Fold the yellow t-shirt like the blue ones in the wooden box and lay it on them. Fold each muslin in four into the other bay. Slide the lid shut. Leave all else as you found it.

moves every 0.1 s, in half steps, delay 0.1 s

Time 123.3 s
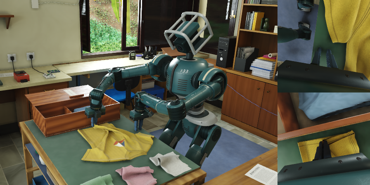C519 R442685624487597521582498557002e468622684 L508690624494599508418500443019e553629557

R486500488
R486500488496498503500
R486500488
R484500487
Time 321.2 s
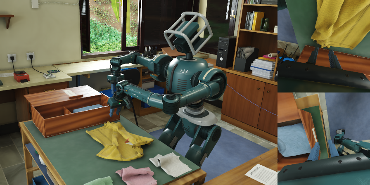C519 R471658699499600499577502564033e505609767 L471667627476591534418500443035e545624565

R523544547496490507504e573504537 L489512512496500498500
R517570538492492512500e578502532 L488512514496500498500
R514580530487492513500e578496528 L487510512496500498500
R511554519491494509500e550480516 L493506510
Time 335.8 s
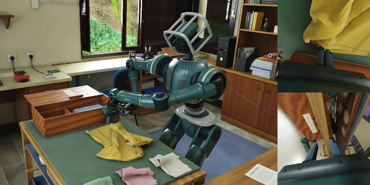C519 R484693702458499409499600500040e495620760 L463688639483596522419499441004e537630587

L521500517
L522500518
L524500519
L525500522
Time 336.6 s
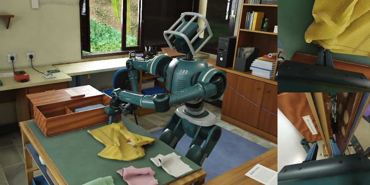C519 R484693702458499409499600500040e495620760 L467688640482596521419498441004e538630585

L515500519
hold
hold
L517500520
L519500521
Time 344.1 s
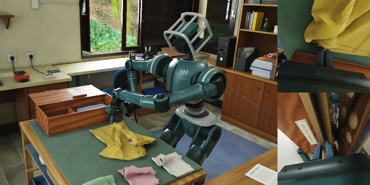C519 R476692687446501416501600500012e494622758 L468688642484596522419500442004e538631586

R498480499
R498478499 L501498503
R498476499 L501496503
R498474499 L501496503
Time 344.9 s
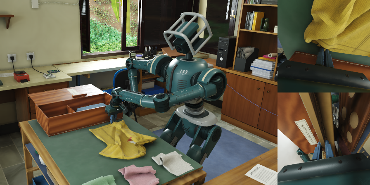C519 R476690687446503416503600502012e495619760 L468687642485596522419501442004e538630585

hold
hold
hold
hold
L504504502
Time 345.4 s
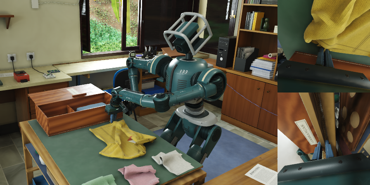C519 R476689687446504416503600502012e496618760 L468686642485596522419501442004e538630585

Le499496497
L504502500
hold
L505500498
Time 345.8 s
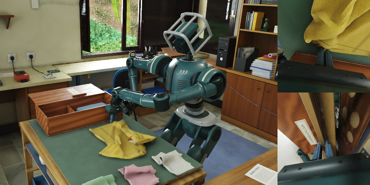C519 R476689687446504416503600502012e496618761 L468686642484596523418500442004e537629584

hold
L506500496
L507500495
L509500491
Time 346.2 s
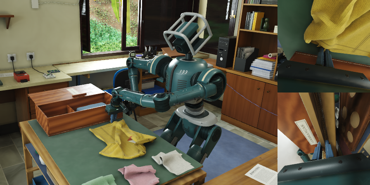C519 R476689687446504416503600502012e496617761 L469686642484596523418500442004e538629583

L512500490
L513500488
R503490499500500500500 L503498499500500500500
L502500501498500499500
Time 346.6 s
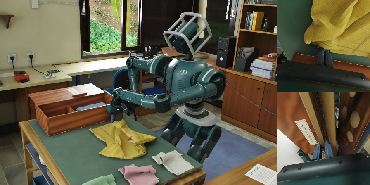C519 R476689687446504416504600502012e496618761 L469686641483596524418500442004e538630582

hold
L503496499
hold
hold
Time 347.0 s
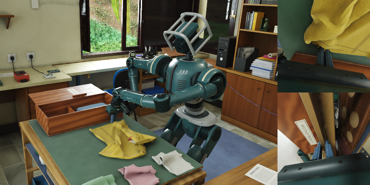C519 R476689687446504416504600503012e496618761 L469686641484596523419500442004e538629583

hold
L504500497499500497500
L507500495
L508500493
L509500491
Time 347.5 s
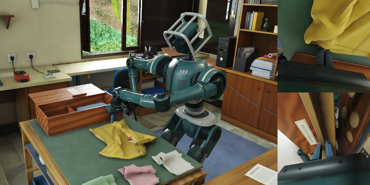C519 R476689687446504416504600503012e496617761 L469686641484596523418500442004e538629582

L511500488
L512500486
R503490499500500500500 L503498499500500500500
L502498501498500499500
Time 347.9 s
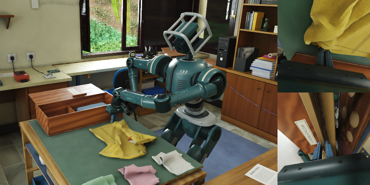C519 R476689687446504416504600503012e496617761 L470686641483596524418500442004e539630581

hold
hold
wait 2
L504498497500500500510
L504500497499500497508
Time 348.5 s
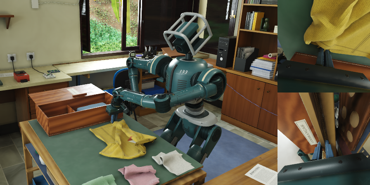C519 R476689687446504416504600503012e496617761 L469686641484596523419500442004e538630582

hold
hold
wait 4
L503496499
L504496500
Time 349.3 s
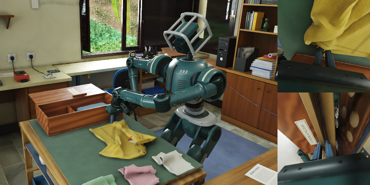C519 R476689687446504416504600503012e496617761 L470686641485596523419501442012e538629582

hold
hold
hold
L499494502
L496490503
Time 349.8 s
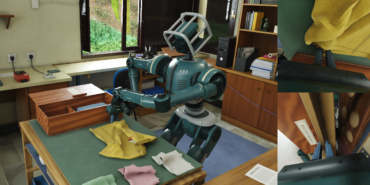C519 R476689687446504416504600503012e496617761 L470686641485596523419501442012e538629582

hold
L500496500
hold
hold
L503498499500500500494
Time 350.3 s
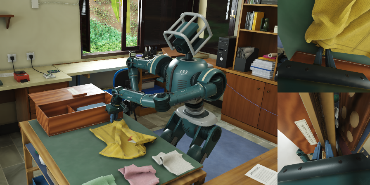C519 R476689687446504416504600503012e496617761 L469685641485596523419501442012e538629583

L503498499500500500494
L502498501501500503495
hold
L503498499500500500500
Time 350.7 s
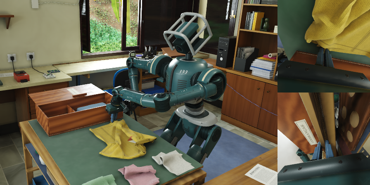C519 R476689687446504416504600503012e496617761 L469685641484596523419500442005e538629583

hold
L502498501500500500490
hold
hold
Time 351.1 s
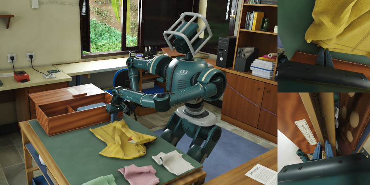C519 R476689687446504416504600503012e496617761 L469685641484596522419500442004e538629583

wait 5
L503500499
hold
hold
hold
L503502499
hold
hold
hold
L502502501
L502504501
hold
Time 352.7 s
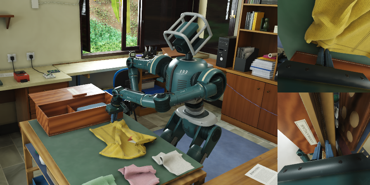C519 R476689687446504416504600503012e496618761 L469685641484596523419500442004e538629583

hold
R501488498500494500500
R503488499500488500500
R503486499500482500500
R503488499502480501500
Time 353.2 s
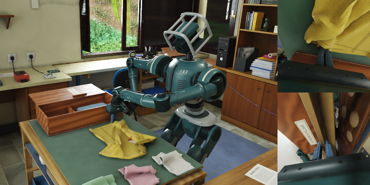C519 R476689687448504415504600502012e496617761 L469685641484596523419500442004e538629583

R503488499501480503500
R503488499499480502500
R503488499501484503500
hold
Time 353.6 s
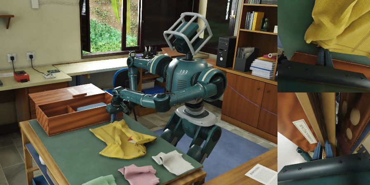C519 R477689687456505410504600503012e497616761 L469685641484596522419500442004e538629583

R500488500
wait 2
L503500499
L503496499
hold
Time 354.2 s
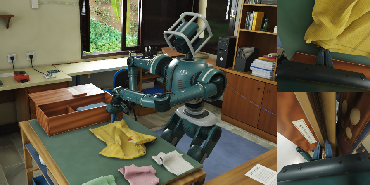C519 R477689687457505410504600503012e497616762 L469685641484596523419500442004e538629583

hold
L502498501
hold
L502498501500500500526
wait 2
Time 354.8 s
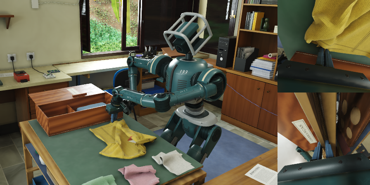C519 R477689687457505410504600503012e497615762 L469685641485596522419500442014e538629583

hold
hold
hold
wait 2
L503484495
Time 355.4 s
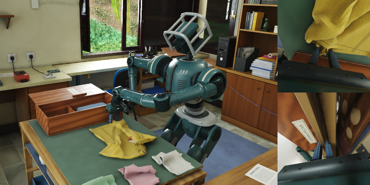C519 R477689687458505410504600503012e497615762 L469685641485596522419501442030e538629583

L506470492502502501500
L513464488
L522466488500502500509
L536472496498500499500
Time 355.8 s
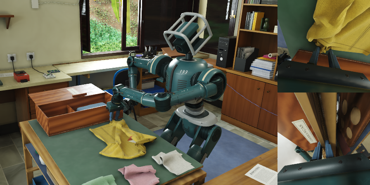C519 R477689687458504410504600503012e497615762 L471679639484596523418501443030e539626578

L547480504496500498514
L548490506495500497500
L540496509e505492485
L524498505
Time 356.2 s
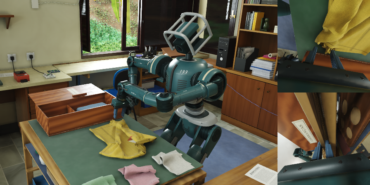C519 R477689687458504410504600503012e497616762 L480676640485597521418500443044e541625574

hold
hold
hold
L502500501498500499500
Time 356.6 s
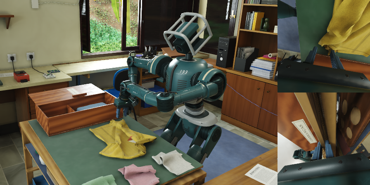C519 R477689687458504410504600503012e497615762 L482675641486597520418500443044e541625573

L504504502
L505506503498500499500
L505508503498500499500
L505508503498500499500
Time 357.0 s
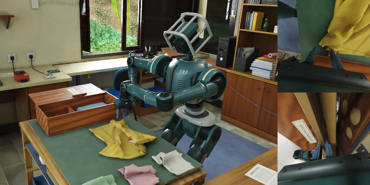C519 R477689687458504410504600503012e497615762 L482677641487597519418500443044e540625574

L505508503498500499500
L505510503498500499500
L505510503498500499500
L505510503498498499500
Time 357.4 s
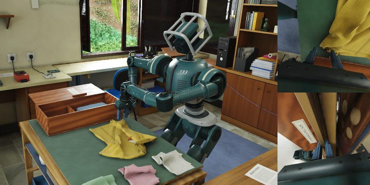C519 R477689687458504410504600503012e497615762 L483679642488598518418500443044e540626575

L504510502
L503510499498500499500
L503510499
L502510501
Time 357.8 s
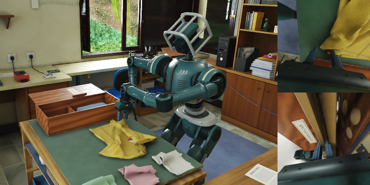C519 R477689687458504410504600503012e497615762 L484681642488598516418500442044e540626576

L502510501
L502510501
L502510501
L502510501
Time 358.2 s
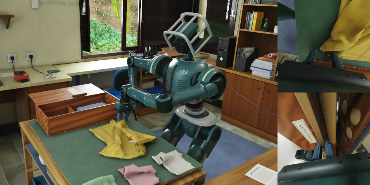C519 R477689687458504410504600503012e497615762 L484684642488598516418500442044e540628577

L501510498
L501508498
L500508500
hold
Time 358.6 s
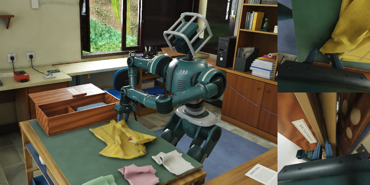C519 R477689687458504410504600503012e497616762 L484686642488598516418500442044e540629577

R503490499500500500500 L503498499
hold
hold
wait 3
L502500501500500500490
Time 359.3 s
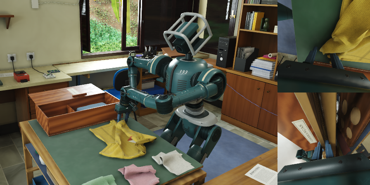C519 R476689687458504410504600503012e497616762 L484686642488598516418500442044e540629577

hold
hold
hold
L503498499502500501490
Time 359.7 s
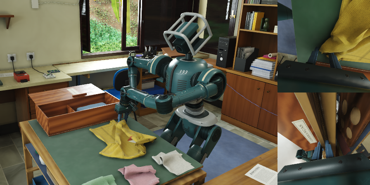C519 R476689687458504410504600503012e497616762 L483686642488598516418500442035e540629577

hold
hold
L502500501
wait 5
L503500499500500500497
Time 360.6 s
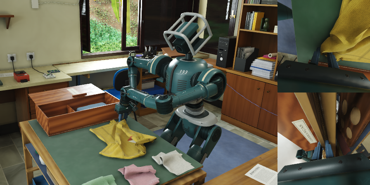C519 R476689687458504410504600503012e497616762 L483686642488598517418500442025e540629577

L503500499500500500490
L503500499500500500505
L503500499500500500509
hold
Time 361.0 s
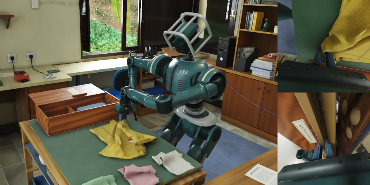C519 R476689687458504410504600503012e497616762 L484686642488598516418500442024e540629577

L502498501500500500490
hold
hold
L501500498
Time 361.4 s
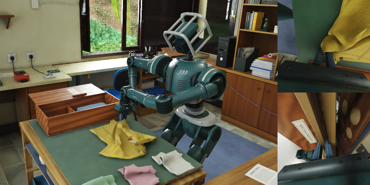C519 R476689687458504410504600503012e497616762 L484686643488598516418500442014e540629577

L501500498502500501493
hold
hold
L503500499500500500503
L503500499500500500495
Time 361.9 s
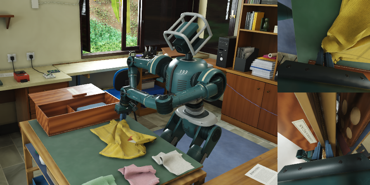C519 R476689687458504410504600503012e497616762 L483686642488598517418500442007e540629577

hold
hold
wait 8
L504498502
hold
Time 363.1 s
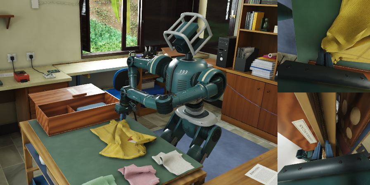C519 R476689687458504410504600503012e497616762 L484686642488598517418500442004e540629577

hold
L504498500
hold
L504498500
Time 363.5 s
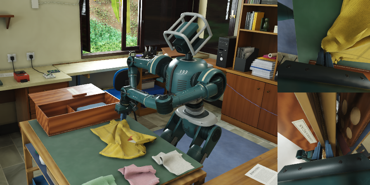C519 R476689687458504410504600503012e497616762 L484686643488598517418500442004e540629577

hold
L504498502
hold
L504498502
hold
